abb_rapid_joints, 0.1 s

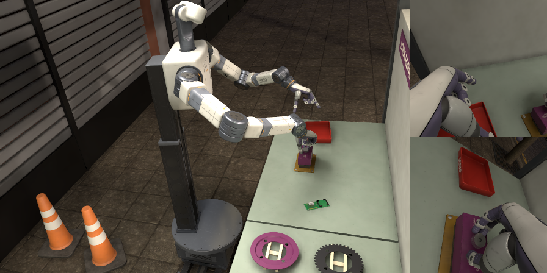R joints 74 50 -96 90 95 -36 -26, 576 -191 84, 0 1 -100, 54 84 1, 30, tips 15 27 124, 24 71 126, 6 74 127, -10 40 66, -22 39 60. L joints 37 26 -42 104 33 -57 55, 605 22 188, 11 -56 -82, -98 6 -17, 72, tips 15 12 123, 15 -106 124, 6 -43 74, -10 -40 66, -21 -39 60. Torso joints 805. Base. Camera 461 -1702 1101, -19 84 -51, 98 15 -13
T_ROB_R: MoveAbsJ [73.5,50.3,-96.4,89.6,95.2,-35.8,-25.7], vmax, fine, tool0;
T_ROB_R: g_MoveTo 30.1;
T_ROB_R: Set_thumb [14.6,27.2,124.1];
T_ROB_R: Set_index [23.8,71.0,126.2];
T_ROB_R: Set_middle [6.1,73.6,127.1];
T_ROB_R: Set_ring [-10.1,40.5,65.6];
T_ROB_R: Set_little [-21.8,38.8,59.9];
T_ROB_L: MoveAbsJ [36.8,26.4,-41.9,103.9,33.1,-56.6,54.8], vmax, fine, tool0;
T_ROB_L: g_MoveTo 71.8;
T_ROB_L: Set_thumb [15.1,12.3,123.0];
T_ROB_L: Set_index [15.5,-105.5,123.8];
T_ROB_L: Set_middle [5.9,-43.5,74.1];
T_ROB_L: Set_ring [-9.7,-40.4,66.4];
T_ROB_L: Set_little [-21.0,-38.7,60.0];
Set_torso [804.9];
Set_base [0.0,0.0,0.0];

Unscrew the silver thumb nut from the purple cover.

T_ROB_R: MoveAbsJ [72.9,48.0,-95.3,86.0,97.1,-37.3,-28.0], vmax, fine, tool0;
T_ROB_R: g_MoveTo 24.6;
T_ROB_R: Set_thumb [15.0,27.2,124.1];
T_ROB_R: Set_index [23.6,66.8,125.5];
T_ROB_R: Set_middle [6.3,65.6,124.9];
T_ROB_R: Set_little [-21.5,38.7,59.9];
T_ROB_L: MoveAbsJ [37.0,26.0,-42.1,103.3,33.0,-56.6,54.7], vmax, fine, tool0;
T_ROB_L: g_MoveTo 71.6;
T_ROB_L: Set_thumb [15.0,12.0,123.1];
T_ROB_L: Set_index [15.4,-105.6,124.0];
T_ROB_L: Set_middle [5.9,-43.3,74.7];
T_ROB_L: Set_ring [-9.8,-40.5,66.2];
T_ROB_L: Set_little [-21.4,-38.9,60.6];
